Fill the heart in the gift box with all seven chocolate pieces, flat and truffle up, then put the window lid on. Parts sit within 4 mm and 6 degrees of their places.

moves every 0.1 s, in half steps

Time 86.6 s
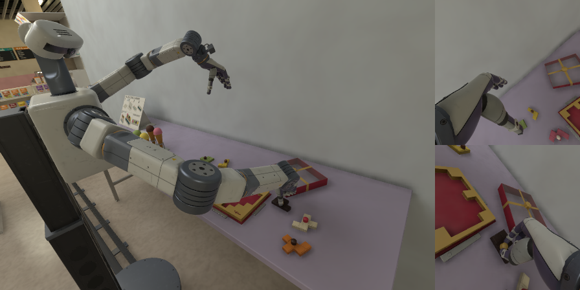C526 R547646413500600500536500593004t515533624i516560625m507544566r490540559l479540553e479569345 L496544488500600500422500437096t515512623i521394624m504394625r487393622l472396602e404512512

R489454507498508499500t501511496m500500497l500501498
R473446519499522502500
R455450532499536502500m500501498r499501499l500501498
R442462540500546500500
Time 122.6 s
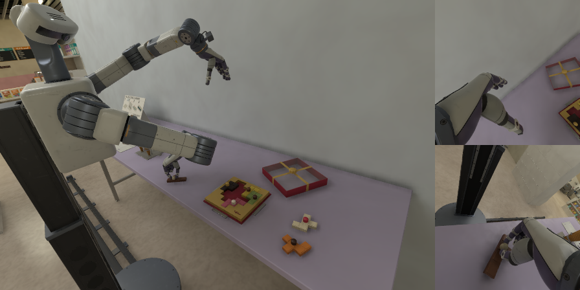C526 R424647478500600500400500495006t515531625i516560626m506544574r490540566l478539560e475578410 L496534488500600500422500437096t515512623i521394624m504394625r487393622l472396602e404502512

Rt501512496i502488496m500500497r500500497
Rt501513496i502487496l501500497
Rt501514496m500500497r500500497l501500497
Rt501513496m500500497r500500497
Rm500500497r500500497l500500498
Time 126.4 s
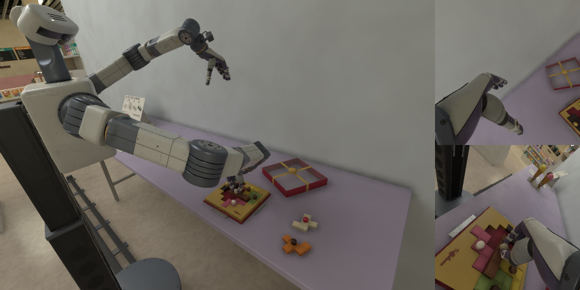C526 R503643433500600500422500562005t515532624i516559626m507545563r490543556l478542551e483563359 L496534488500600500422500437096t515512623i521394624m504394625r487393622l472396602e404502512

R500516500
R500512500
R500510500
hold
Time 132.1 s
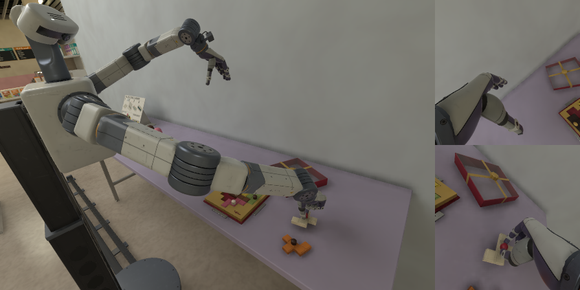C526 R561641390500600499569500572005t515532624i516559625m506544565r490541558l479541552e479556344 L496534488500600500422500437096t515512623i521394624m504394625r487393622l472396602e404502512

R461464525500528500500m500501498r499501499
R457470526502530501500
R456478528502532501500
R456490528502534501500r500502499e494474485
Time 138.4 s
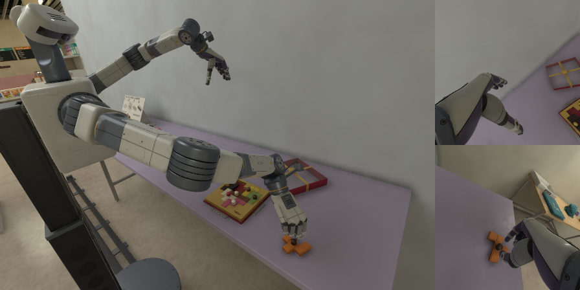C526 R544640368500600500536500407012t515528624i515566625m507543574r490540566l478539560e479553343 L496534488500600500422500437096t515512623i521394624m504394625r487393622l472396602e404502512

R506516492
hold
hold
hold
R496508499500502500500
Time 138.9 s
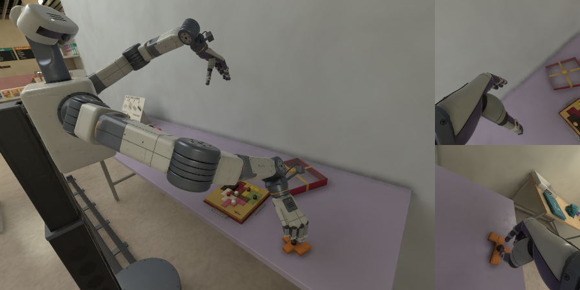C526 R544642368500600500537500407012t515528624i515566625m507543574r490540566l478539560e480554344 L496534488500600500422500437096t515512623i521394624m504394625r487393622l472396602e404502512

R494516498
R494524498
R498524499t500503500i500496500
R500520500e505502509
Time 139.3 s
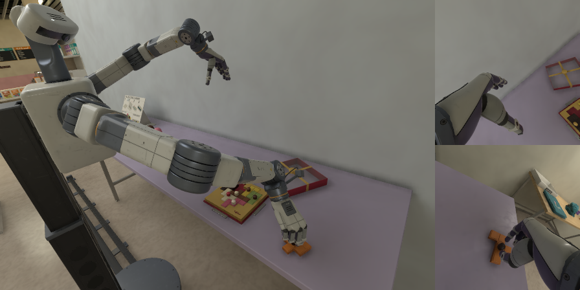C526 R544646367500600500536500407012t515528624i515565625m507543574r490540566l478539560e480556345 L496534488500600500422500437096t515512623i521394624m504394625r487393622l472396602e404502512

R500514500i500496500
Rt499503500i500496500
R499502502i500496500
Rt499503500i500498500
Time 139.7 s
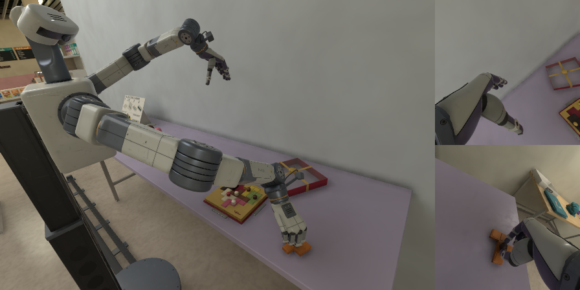C526 R544647368500600500536500407006t515531624i515561626m507543574r490540566l478539560e480556346 L496534488500600500422500437096t515512623i521394624m504394625r487393622l472396602e404502512

Rt500501500i500497499
Rt501506498i501493497m500500499r500500498l501500498
Rt502511497i502488496m500500497r500500497
Rt502512496l501500497
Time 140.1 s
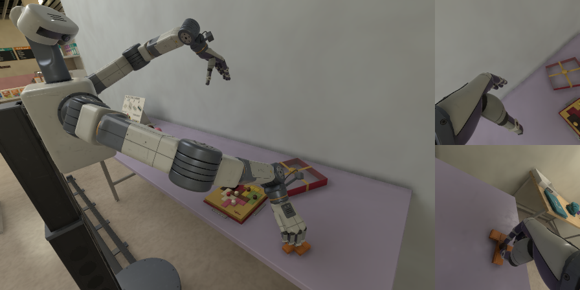C526 R544647368500600500536500407005t515532624i516559625m507544572r490540564l479539558e480556346 L496534488500600500422500437096t515512623i521394624m504394625r487393622l472396602e404502512

Rm500500497r500500497l501500497
Rm500500497r500500497
R500496500t501505499i501495499m500500497l500500498
R500488500t500504499i500496499m500500497r500500497l500500498
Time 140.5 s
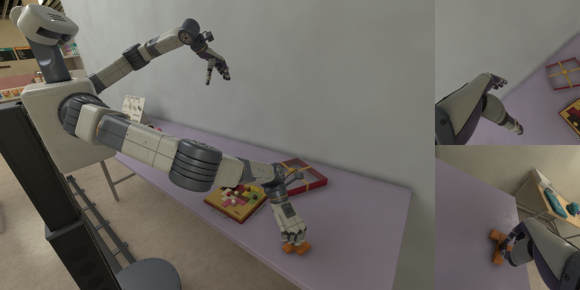C526 R543647368500600500536500407005t516532624i516560625m507544568r490540561l479539555e480556346 L496534488500600500422500437096t515512623i521394624m504394625r487393622l472396602e404502512

R500474503500498500500m500500497r500501498l500501498
R496456507500494500500
R487444528500480500500r500502499l500501499
R473442561500460500500i501495498
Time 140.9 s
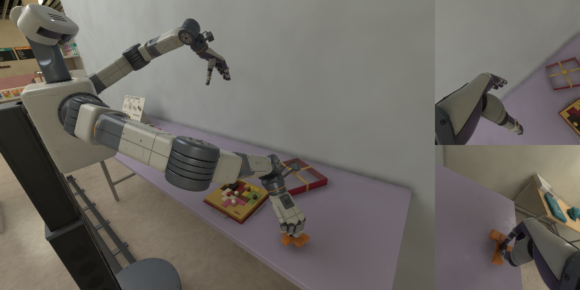C526 R542639371500600500543500410005t515532624i516560625m507544566r490541559l479540553e479552342 L496534488500600500422500437096t515512623i521394624m504394625r487393622l472396602e404502512

R458456593499440502500t501506499i501493498m500501499
R450474615500426500500t501508498i501492497m500501498r499501499l500501499
R445490624500420500500t501509497i501491497r499501498l500501498
R444498626500418500500t501510497i502490497m500500498e505500509
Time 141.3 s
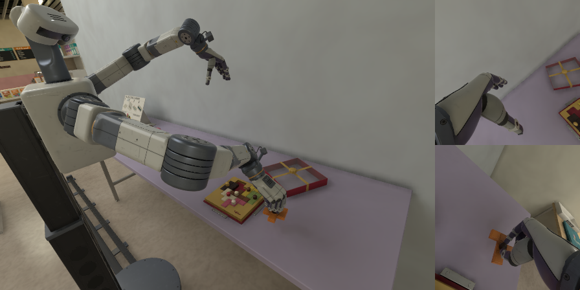C526 R532634393500600499581499441005t515532624i516559625m507545564r490542557l478541552e478550340 L496534489500600500422500437096t515512623i521394624m504394625r487393622l472396602e404502512

R443500627502418501500t501512497i502489497e510502519
R444500626502418501500t501511497
R444502626502418501500t501512497r500501499
R444500626500418500500t501510497
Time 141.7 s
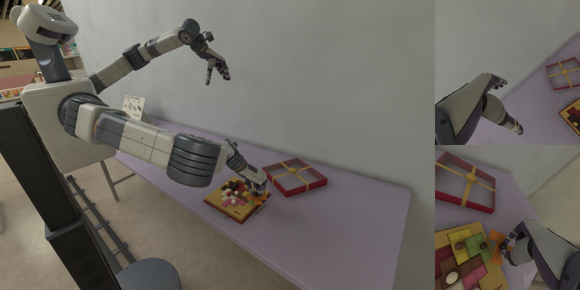C526 R521634417500600499600500491005t516533624i516559625m507545563r490543556l478542551e480551344 L496534488500600500422500437096t515512623i521394624m504394625r487393622l472396602e404502512

R443500624500418500500t501511497i502488496
R445502621500420500500e518508541
R451504611502428501500e518504541
R460508592502440501500e516504540
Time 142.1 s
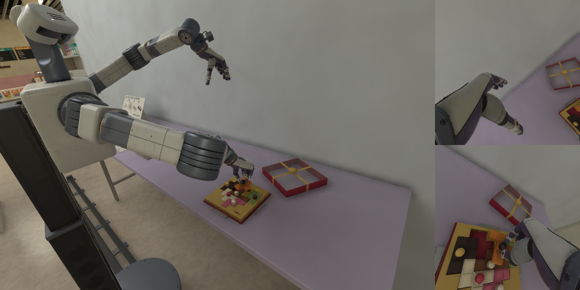C526 R511634439500600499591500541005t515533624i516559625m507545563r490543556l478542551e483553351 L496534488500600500422500437096t515512623i521394624m504394625r487393622l472396602e404502512

R470510566502456501500
R482512540501472498500
R492510519503488500500
Rt501508498i500492497m500500499
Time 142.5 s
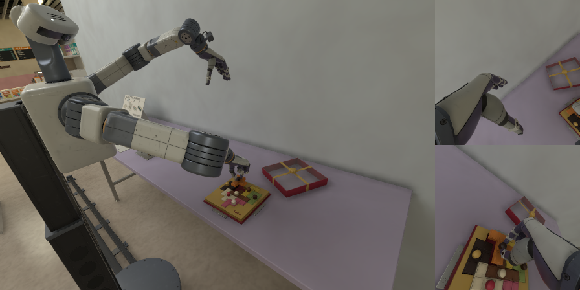C526 R508637447500600500583500556005t515533624i516559625m507545563r490543556l478542551e485555356 L496534488500600500422500437096t515512623i521394624m504394625r487393622l472396602e404502512

Rt501504499i500495498m499500500
R500500500500500500500m500500501r500499501l501500501
Rm500500502r500499502
Ri501495499m500500502l501499502
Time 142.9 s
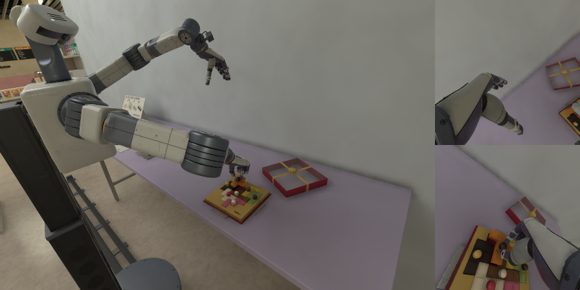C526 R508637447500600500583500556005t516532624i516560625m507545564r490542557l479541552e485555356 L496534488500600500422500437096t515512623i521394624m504394625r487393622l472396602e404502512

R500506500500494500500
R500516500500488500500
R500524497
R500524500
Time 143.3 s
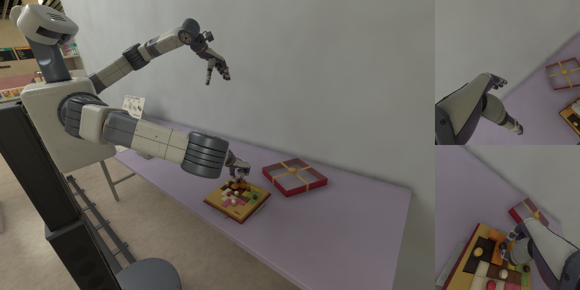C526 R508640447500600500579500561006t516532624i516560626m507545565r490542558l479541553e485556356 L496534488500600500422500437096t515512623i521394624m504394625r487393622l472396602e404502512

R500522500
R502518501
R500516500
R497516500t500506498m500500501r500500501
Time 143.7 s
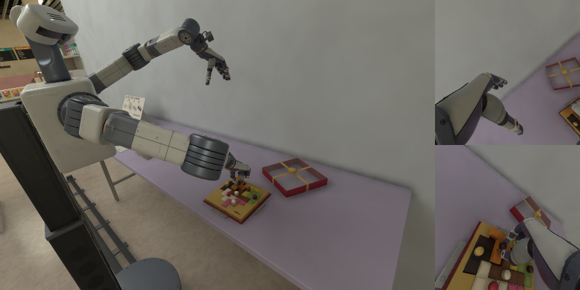C526 R508643447500600500580500561005t515532624i516560626m507545565r490542558l479541553e484557357 L495534488500600500422500437096t515512623i521394624m504394625r487393622l472396602e404502512

R497516500t501507498i501493497r500500499
R497516500t502508498i501491497m500500499l500501499
Rt502509498i501490497m500500498r500501498
R499516502t503510498i502489497l500501498
Rt503511497i502487496m500500498
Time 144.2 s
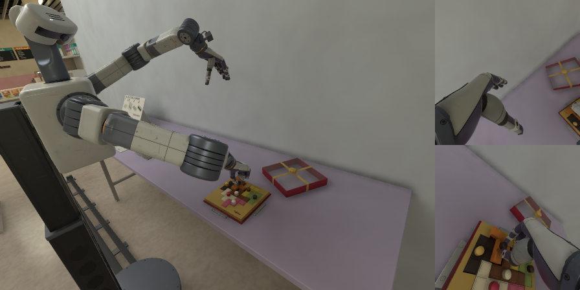C526 R508643447500600500579499561004t514533623i516560625m507545564r490543557l478542552e484558357 L495534488500600500422500437096t515512623i521394624m504394625r487393622l472396602e404502512

Rr500500499
Ri502488496
R497510500t504511497
R497500500
R497492500
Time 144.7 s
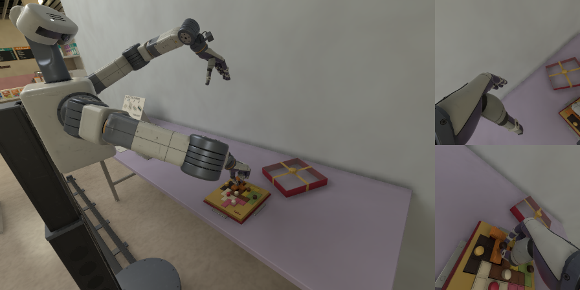C526 R508643447500600500579500561004t515533623i516559625m507545563r490543556l478542551e484558357 L496534488500600500422500437096t515512623i521394624m504394625r487393622l472396602e404502512

R499482502
R499480502t502509498i502490497
R500486500t500505499i500494498
Rt500504499i500496499m500500501r500500501l500500501
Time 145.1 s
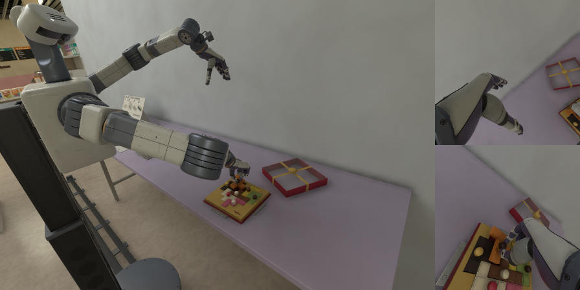C526 R508640447500600500579500561005t516532624i516559625m507545563r490543556l478542551e484557356 L495534488500600500422500437096t515512623i521394624m504394625r487393622l472396602e404502512

Rm500500502
R500500500r500500502l501499502
R500500500500498500500m500500502
R503500497500490500500
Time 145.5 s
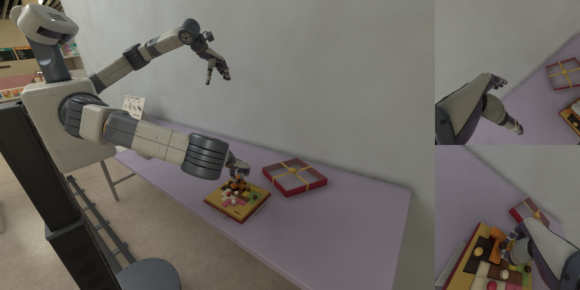C526 R508640447500600500579500562005t516532624i516560626m507545565r490543558l479541553e484556356 L496534488500600500422500437096t515512623i521394624m504394625r487393622l472396602e404502512

R505500494500484500500
R505504494
R503508497500494500500
R501510498e502498504
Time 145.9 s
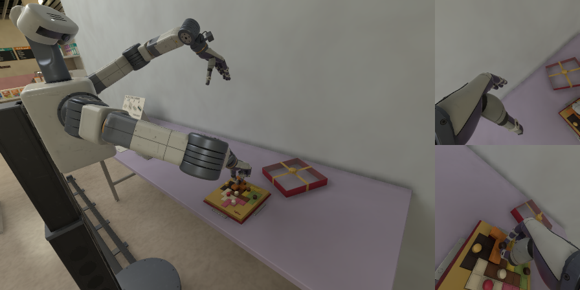C526 R509641446500600500574500567005t516532624i516560626m507545565r490543558l479541553e484556355 L496534488500600500422500437096t515512623i521394624m504394625r487393622l472396602e404502512

R500512500
R500514503
R499518502
R500516500
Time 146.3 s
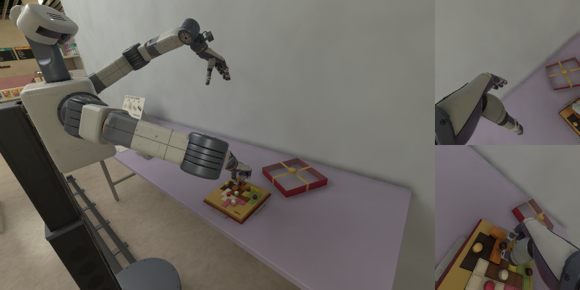C526 R509644446500600500574500567005t515532624i516560626m507545565r490543558l479541553e484556356 L495534488500600500422500437096t515512623i521394624m504394625r487393622l472396602e404502512

R498514499t500506499i501493498
R497512500t501507498i502492497m500500499r500500499l500500499
Rt500506499i501494498
Rt500508498i501493498
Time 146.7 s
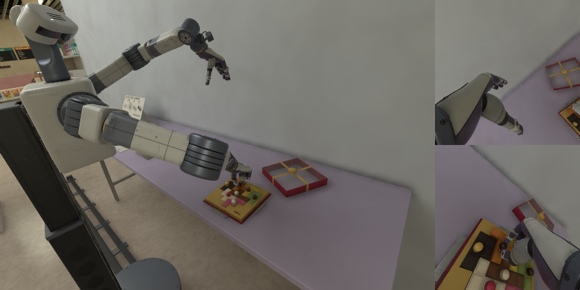C526 R509645446501600500574499567005t516532624i516559625m507545565r490542558l479541552e484557356 L495534488500600500422500437096t515512623i521394624m504394625r487393622l472396602e404502512

Rt500509498i501492498m500500499r500500499l500501499
Rt501510497i502490497
R500502500t501512496i502488496m500500499r499501499
R500492500
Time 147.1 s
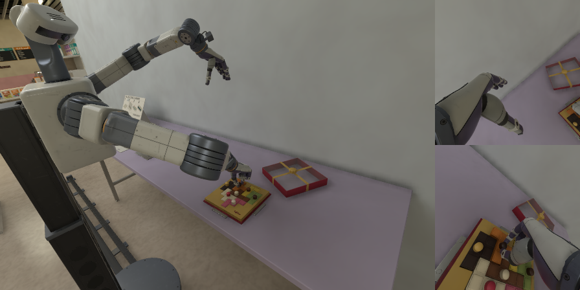C526 R509645446500600500574500567004t516533624i516559625m507545564r490543557l478542551e484557356 L495534488500600500422500437096t515512623i521394624m504394625r487393622l472396602e404502512

R499482502
R499474502t501509498i502490497m500501499r500500499
R498478499t500505499i501494498
Rt500504499i501495498m500500501r500499500
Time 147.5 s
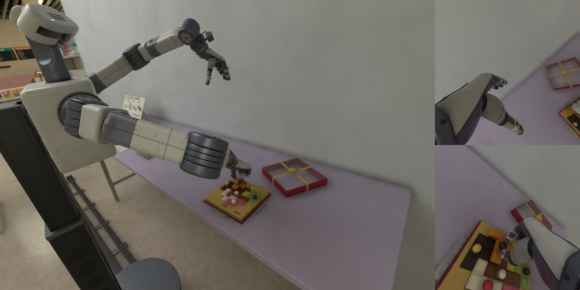C526 R508641446500600500574500567005t516532624i516559625m507545563r490543556l478542551e484555355 L495534488500600500422500437096t515512623i521394624m504394625r487393622l472396602e404502512

R500496500i500495499r500499501l501499501
Rm500499502r500499502
Rm500499502l501499502
hold
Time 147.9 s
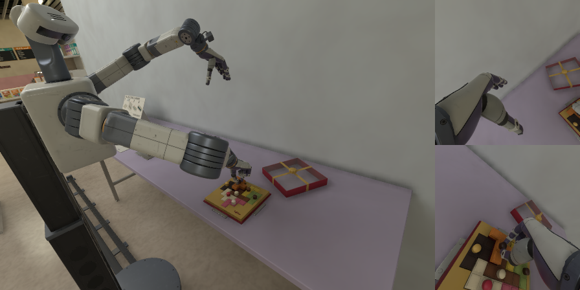C526 R509641446500600500574500567005t515532624i515560626m507544565r490542558l479541553e484555355 L496534488500600500422500437096t515512623i521394624m504394625r487393622l472396602e404502512

R500502500500504500500
R500506500500508500500
R499510502500508500500
R499512502
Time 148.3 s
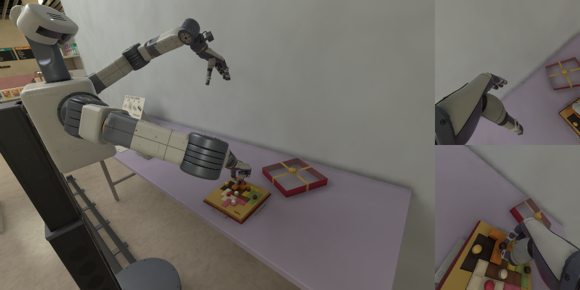C526 R508642446500600500577500564005t515532624i515560626m507544566r490542558l479541553e484556355 L496534488500600500422500437096t515512623i521394624m504394625r487393622l472396602e404502512

R500516500
R500518500
R500516500
R500512500
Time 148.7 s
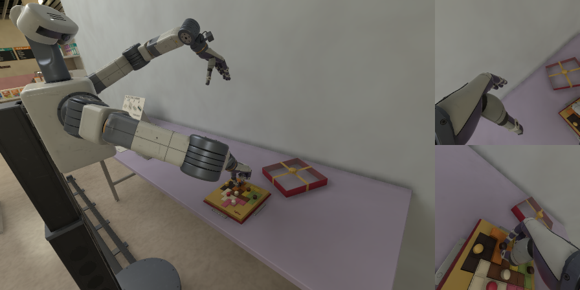C526 R509645446500600500577500564005t515532624i516560626m507544566r490542558l479541553e484558356 L496534488500600500422500437096t515512623i521394624m504394625r487393622l472396602e404502512

Ri501494498
Rt501507498i501493497
Rt501508498i501492497m500501499r500501499l500501499
R497508500499500502500t502510497i502491497m500501498r500501498
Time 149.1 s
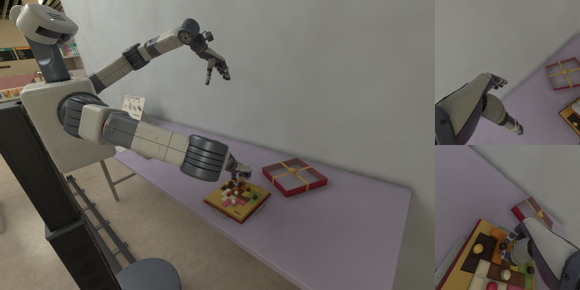C526 R509645446500600500577500564005t515532624i516559625m507544565r490542558l478541553e484558356 L495534488500600500422500437096t515512623i521394624m504394625r487393622l472396602e404502512

Rt502511497i502490497l500501498
Rt502513496i502489496m500500498 L502500501
R497502500t502512497
R497492500
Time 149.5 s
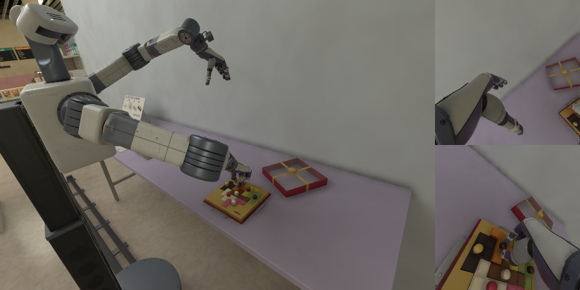C526 R509645446500600500577500563004t515533624i516559625m507545563r490543556l478542551e484558356 L496534488500600500422500437096t515512623i521394624m504394625r487393622l472396602e404502512

R497482500
R499474502e504482495
R500478500t501507498i501492498r500501499
R500488500t501504499i501496499
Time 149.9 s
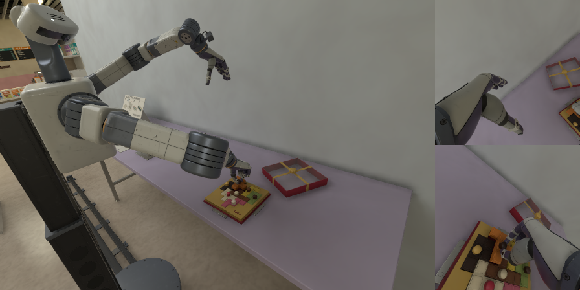C526 R508641446500600500577500564005t516533624i516560625m507545563r490543556l478542551e485555356 L496534489500600500422500437096t515512623i521394624m504394625r487393622l472396602e404502512

Rm499500501r500500501l500500501
Rm499500502r500499502
Rl501499502
R500500500498500499500
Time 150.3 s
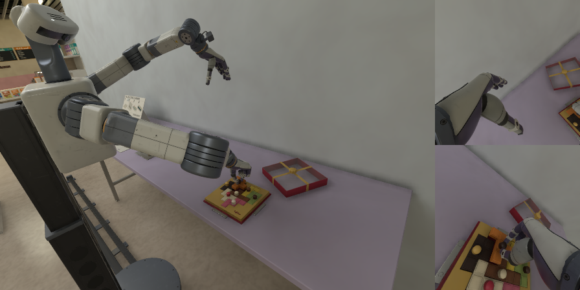C526 R509641446500600500577500564005t516532624i516560625m506545565r490542558l478541552e485555356 L496534488500600500422500437096t515512623i521394624m504394625r487393622l472396602e404502512

R499500502494500495500
R499500502489498491500
R497500503485498487500
R499502502485500487500m500500501r500500501
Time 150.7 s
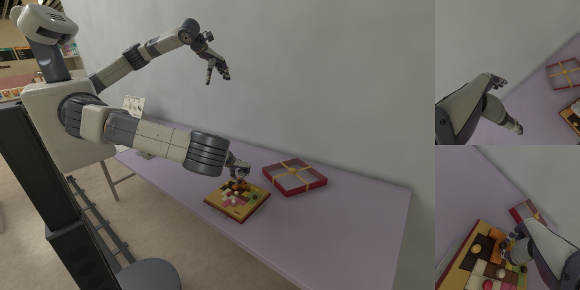C526 R508641446506600492577500564005t516532624i516560625m506545565r490542558l479541553e485556358 L496534488500600500422500437096t515512623i521394624m504394625r487393622l472396602e404502512

R499502502489500491500
hold
R500500500
hold
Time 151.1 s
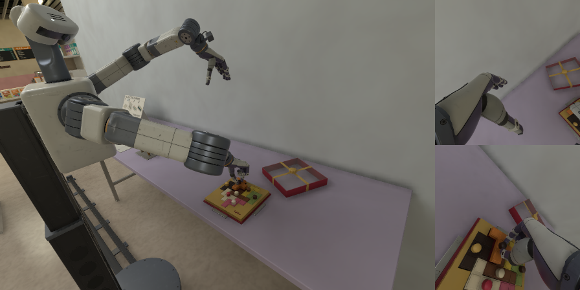C526 R508641446509599489577500564005t516532624i516560625m506545565r490542559l479541553e486557360 L496534488500600500422500437096t515512623i521394624m504394625r487393622l472396602e404502512

hold
R500504500
R500510500498500499500
R500514500
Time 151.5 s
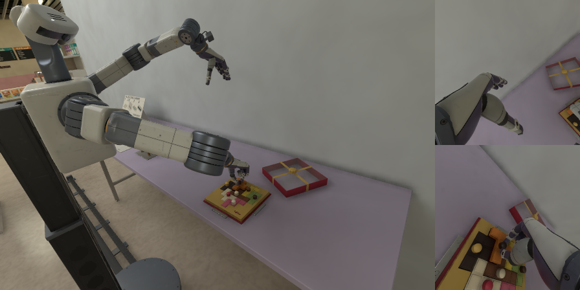C526 R509642446509599489577500564005t516532624i516560625m506545565r490542559l479541553e486557360 L496534488500600500422500437096t515512623i521394624m504394625r487393622l472396602e404502512

R500514500
R500514500
R499512502
R499510502
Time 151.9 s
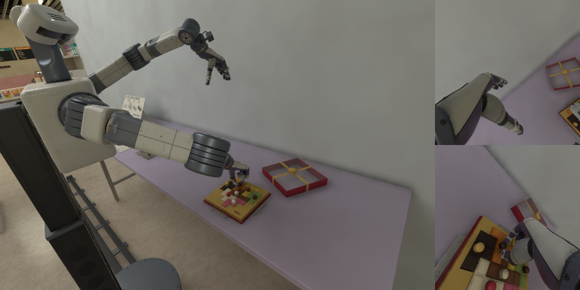C526 R508645446510599488577500564005t516532624i516560625m506545565r490542559l479541553e486558361 L496534488500600500422500437096t515512623i521394624m504394625r487393622l472396602e404502512

R500508500
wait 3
Rt500502499i500497499
Rt499500500i500499500
Rt500498500i500502500
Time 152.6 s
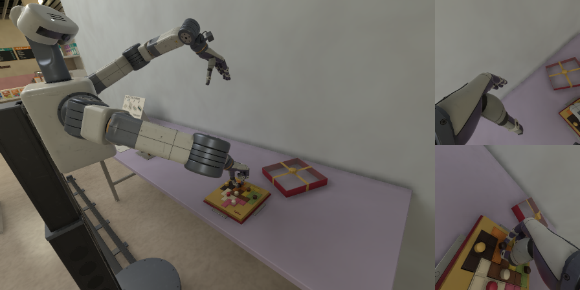C526 R508646446510599488577500564006t516531624i516560625m506545565r490542559l479541553e485559361 L496534488500600500422500437096t515512623i521394624m504394625r487393622l472396602e404502512

Rt500498500
Ri500502500
hold
R500496500t500498500i499504500m500500502r500499503l500499502
R500490500r500498503
